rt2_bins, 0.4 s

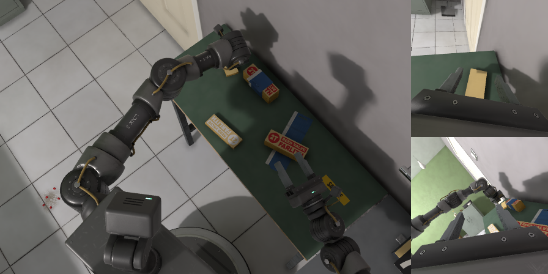R 500 -74 198, 37 91 17, 85 -26 -46, 72. L 756 390 46, 38 60 -71, 84 -54 0, 72. Base. Camera 123 -219 1400, 22 29 -93, 65 -76 -9

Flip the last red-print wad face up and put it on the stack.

0 128 128 128 128 128 128 87 127 128 123 128 128 128 87 128 128 128
